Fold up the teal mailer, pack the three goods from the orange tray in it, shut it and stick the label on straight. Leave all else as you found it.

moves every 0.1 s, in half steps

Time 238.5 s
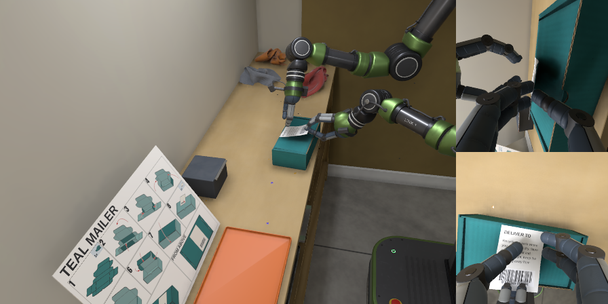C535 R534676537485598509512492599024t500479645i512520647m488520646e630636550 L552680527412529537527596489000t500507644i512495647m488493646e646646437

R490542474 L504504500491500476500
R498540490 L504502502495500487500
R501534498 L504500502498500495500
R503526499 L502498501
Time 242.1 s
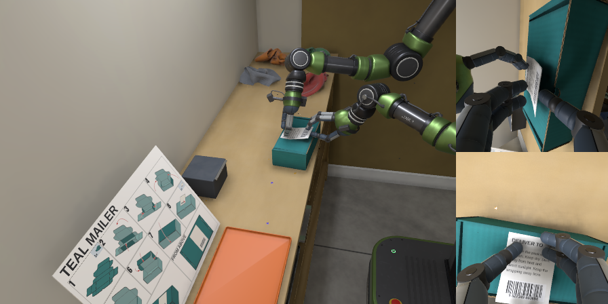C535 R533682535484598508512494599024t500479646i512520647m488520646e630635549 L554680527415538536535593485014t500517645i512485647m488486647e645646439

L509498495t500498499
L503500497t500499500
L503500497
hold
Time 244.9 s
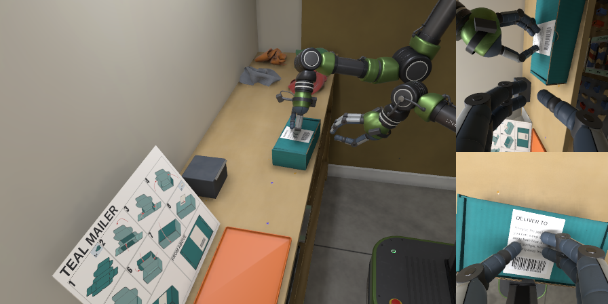C535 R541682532484598509512493599025t500478646i512520647m488520646e637639548 L568667500415538536535593486013t500516645i512485647m488486647e664639417

R502514501
R502506501
R504494500
R510484498 L502500501
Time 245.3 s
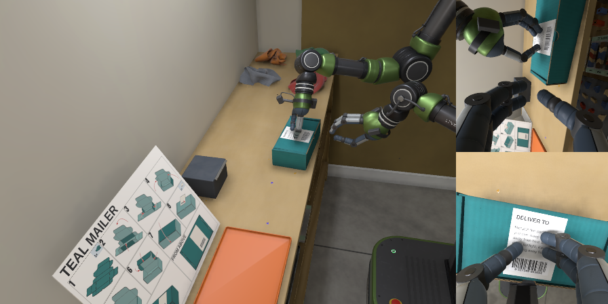C535 R541683532484598509512493599024t500479645i512520647m488520646e637639548 L567668500415538536535593486013t500516645i512485647m488486647e664639417

R526480492
R542484484
R547500484
R537512486
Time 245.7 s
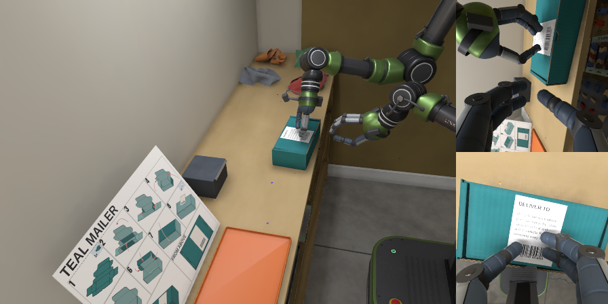C535 R546681530484598509512493599025t500479645i512520647m488520646e642641548 L567668500415538536535593486013t500516645i512485647m488486647e664639416

R520520494
R508520497
hold
R502508501
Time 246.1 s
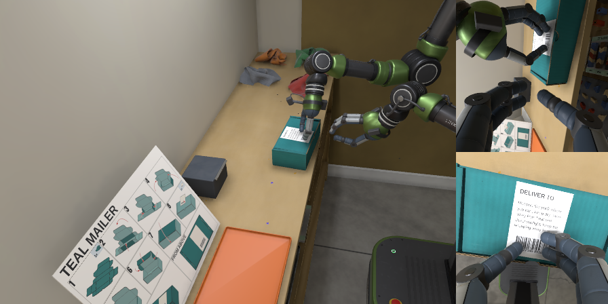C535 R548683529484598509512493599024t500479645i512520647m488520646e644641548 L567668500415538536535593486013t500516645i512485647m488486647e664639417

hold
hold
Rt500499501
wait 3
Rt500498502
hold
hold
Rt500497501 L501500503
hold
R503496503t500488501i500508500m500508500 Lt500509500i500492500m500491500
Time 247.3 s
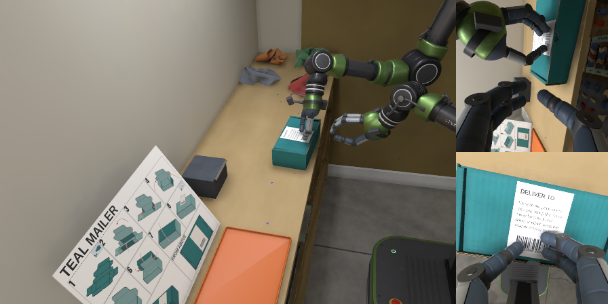C535 R548683529484598508512494599024t500480645i512520647m488520646e644642548 L568668500415538536535593486013t500516645i512485647m488486647e664639417

R505478504t500477500i500516500m500516500 Lt500517500i500483500m500483500
R514458513503500503500t500470499i500520500m500519500 Lt500524500i500476500m500476500
R530446531506500511500t500483499m500514500 Lt500519500i500481500m500481500
R549444553507500519500t500497500 Lt500511500
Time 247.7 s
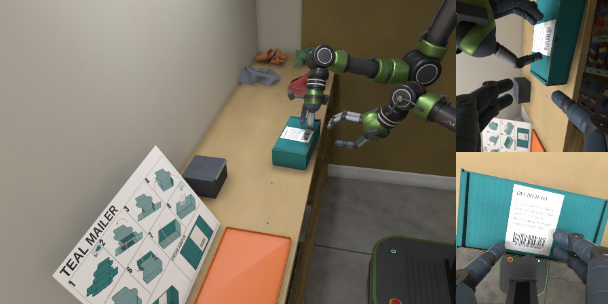C535 R550678531482598510512493599068t500453645i512538647m488538647e646642548 L567668500415538536535593486057t500538645i512464647m488464647e664639417

R564446573509500524500t500504500
R571448582510500526500
R573452587512500527500
R573452587514500528500t500501500 Lm500499500
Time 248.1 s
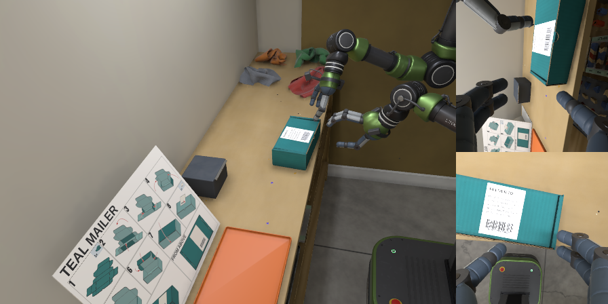C535 R561669544467593515514489598067t500457645i512541647m488541647e662646550 L568668500415538536535593486065t500542645i512460647m488460647e664639417

R573452586514500528500
R561460569512500523500
R538476541 L503498499
hold
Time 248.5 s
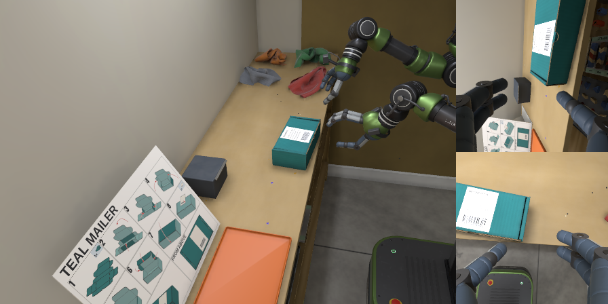C535 R571661557454587520515485598067t500457645i512541647m488541647e677646549 L568668500415538536535593486065t500542645i512460647m488459647e664639417

hold
hold
hold
hold
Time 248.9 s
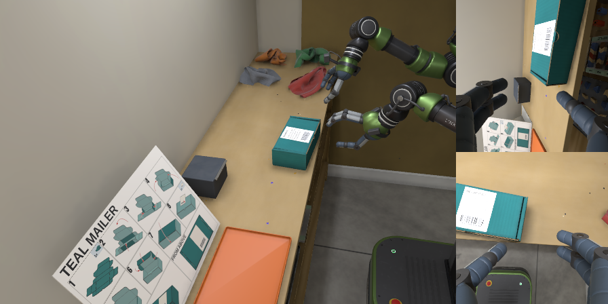C535 R571661557454586521515484598067t500457645i512541647m488541647e677646549 L567668500415538536535593486065t500542645i512460647m488459647e664639417

hold
L504498500
hold
hold
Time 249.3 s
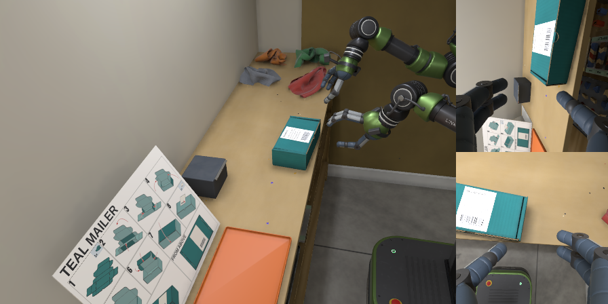C535 R571661557454586521515484598067t500457645i512541647m488541647e677646549 L568668500415538536535593486065t500542645i512460647m488459647e664639416

L501500498
hold
hold
hold
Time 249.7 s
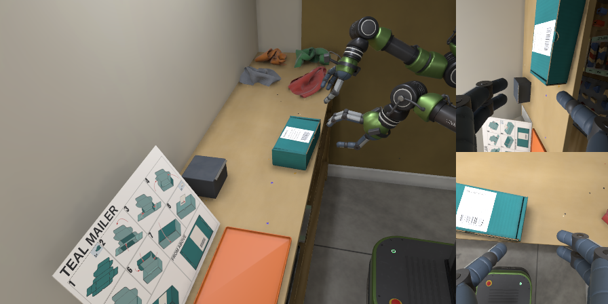C535 R571661557454586521515484598067t500457645i512541647m488541647e677646549 L568668500415538536535593486065t500542645i512460647m488459647e664639416

hold
hold
hold
hold
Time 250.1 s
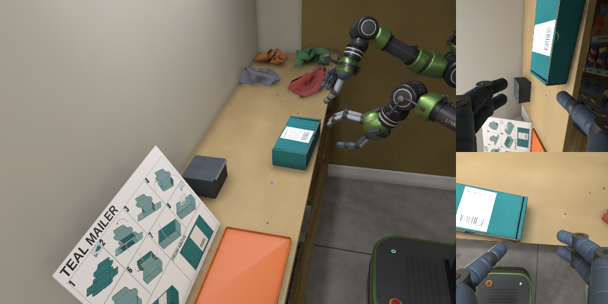C535 R571661557454586521515484598067t500457645i512541647m488541647e677646549 L568668500415538536535593486065t500542645i512460647m488459647e664639416

done
